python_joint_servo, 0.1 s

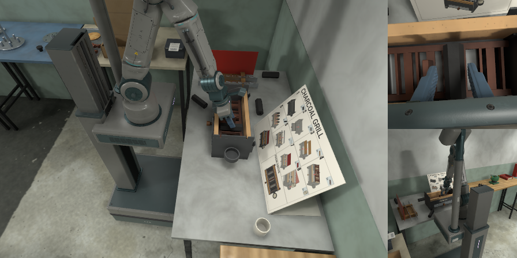R joints -8 13 -12 143 104 5 -110, 450 -15 122, 42 2 -91, 6 -100 1, 43. Torso joints 539. Base. Camera 373 -680 857, -8 63 -77, 99 12 0
arm.servo_j([-0.134, 0.233, -0.212, 2.503, 1.809, 0.095, -1.912])
arm.gripper.move(0.043)
torso.move(0.539)
base.move(0.000, 0.000, 0.000)

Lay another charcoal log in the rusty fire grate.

arm.servo_j([-0.286, 0.206, -0.364, 2.479, 1.208, 0.126, -1.324])
